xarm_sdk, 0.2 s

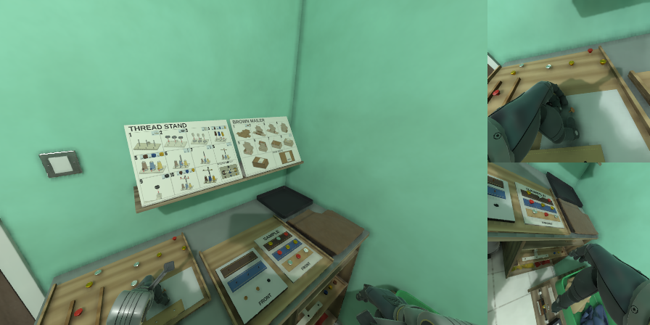R 345 -364 107, 5 -4 -100, 95 -31 6, 96, tips 15 -12 123, 21 106 124, 4 106 125, -13 107 122, -28 104 102. L 541 234 6, 28 -29 -91, -72 -70 0, 16, tips 17 -24 106, 17 -68 107, 6 -43 72, -10 -40 64, -21 -39 58. Base. Camera 125 -10 635, 94 -10 -33, -10 -99 0
right.set_servo_cartesian([344.6, -363.5, 106.9, 176.8, 1.4, 72.0])
right.set_gripper_position(850)
right.move_thumb(15.0, -12.0, 123.1)
right.move_index(21.1, 105.6, 124.2)
right.move_middle(4.0, 106.3, 125.3)
right.move_ring(-12.5, 106.7, 121.6)
right.move_little(-28.1, 104.4, 102.2)
left.set_servo_cartesian([540.6, 234.4, 5.9, 179.8, -24.0, -45.6])
left.set_gripper_position(145)
left.move_thumb(17.2, -24.1, 105.5)
left.move_index(17.4, -67.6, 106.6)
left.move_middle(6.5, -43.3, 72.4)
left.move_ring(-9.6, -40.0, 64.2)
left.move_little(-21.4, -39.0, 57.9)
base.move(0.0, 0.0, 0.0)

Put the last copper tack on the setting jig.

right.set_servo_cartesian([344.8, -363.2, 107.1, 176.8, 1.4, 72.0])
left.set_servo_cartesian([541.0, 234.6, 5.5, 179.9, -24.0, -45.6])
left.set_gripper_position(97)
left.move_thumb(17.2, -28.8, 105.1)
left.move_index(17.8, -64.9, 106.3)
left.move_middle(6.5, -43.3, 69.6)
left.move_ring(-9.6, -40.0, 61.3)
left.move_little(-20.3, -39.5, 55.4)
